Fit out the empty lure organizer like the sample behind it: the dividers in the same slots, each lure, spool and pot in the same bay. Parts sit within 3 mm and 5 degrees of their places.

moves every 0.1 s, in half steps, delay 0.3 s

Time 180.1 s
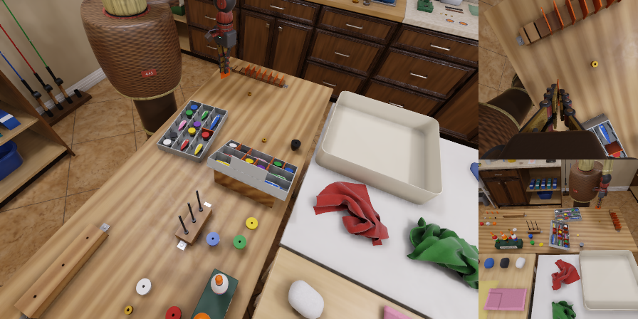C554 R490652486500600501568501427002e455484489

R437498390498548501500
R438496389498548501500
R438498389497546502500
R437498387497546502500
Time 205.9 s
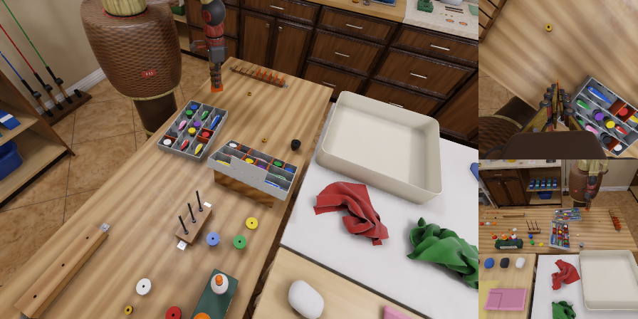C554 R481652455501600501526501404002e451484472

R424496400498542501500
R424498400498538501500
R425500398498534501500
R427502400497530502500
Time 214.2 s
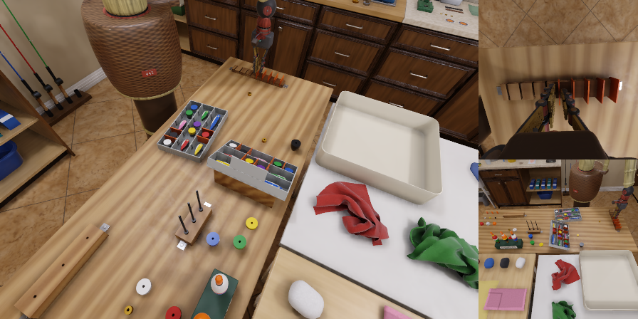C554 R532666512500600500590500457013e479506508

hold
hold
hold
hold
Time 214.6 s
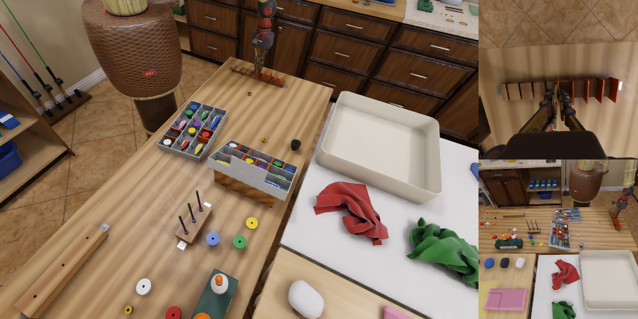C554 R532666512500600500590500457002e479506508

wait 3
R496482501
R496464501
R491446494500502500500
R484442482500506500500
R468450454500512500500
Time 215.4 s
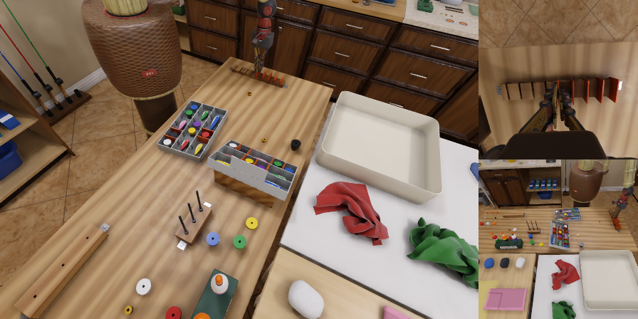C554 R532666512500600500590500457002e479505508

R453462428500520500500
R438478409498526501500
R435486401498532501500
R429494400498536501500
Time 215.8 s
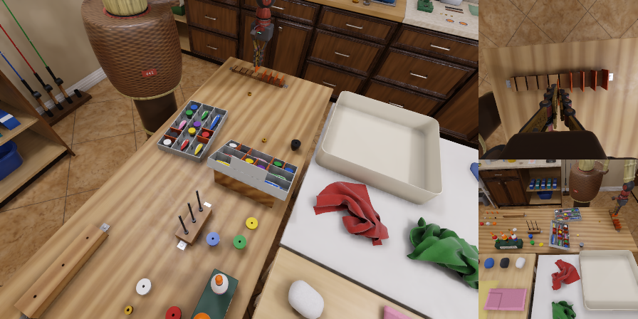C554 R529655508501600500588500453002e473496505

R431496402498540501500
R431498402498544501500
R431498402498546501500
R432498401498546501500
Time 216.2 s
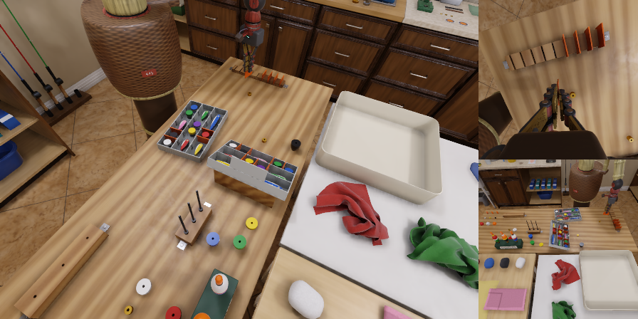C554 R516652488501600501576500435002e467490493

R433496402498546501500
R433498402498548501500
R435498404498548501500
R435496404498548501500
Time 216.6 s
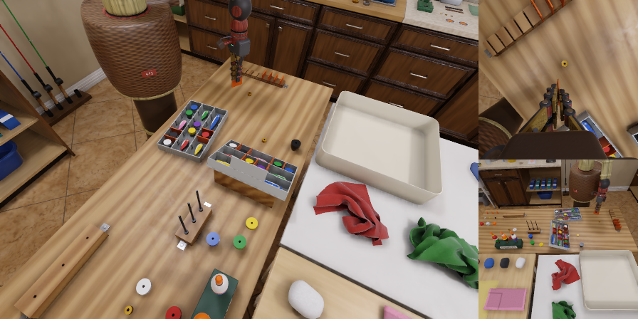C554 R503652468501600501553500415002e460488480

R433496402498548501500
R432498401498546501500
R431498399498544501500
R431498399497542502500
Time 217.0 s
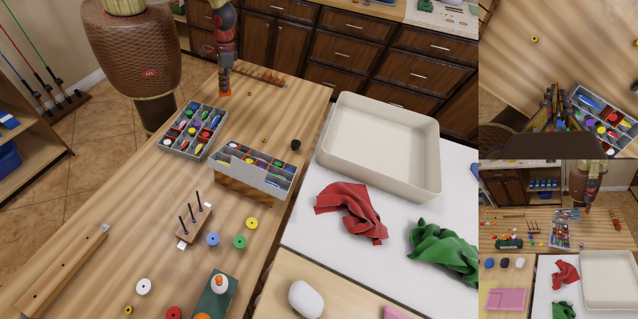C554 R490652448500600501522501402002e453487467

R431498399497538502500
R430500398498534501500
R433502398497530500500
R438508409497524500500
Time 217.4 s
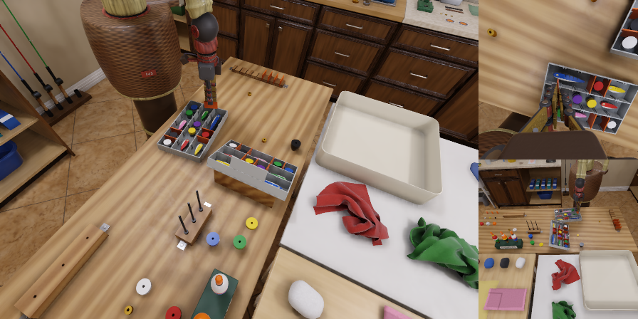C554 R477652428500600501491501400002e445487455

R449514426497516502500
R467518450
R481518472498502501500
R492512489
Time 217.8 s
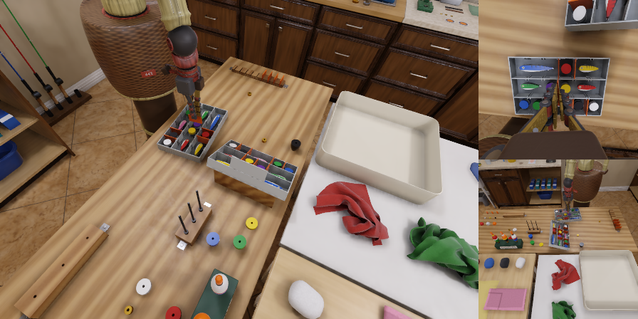C554 R463653408501600501470501405002e436489443

hold
hold
hold
R499498498
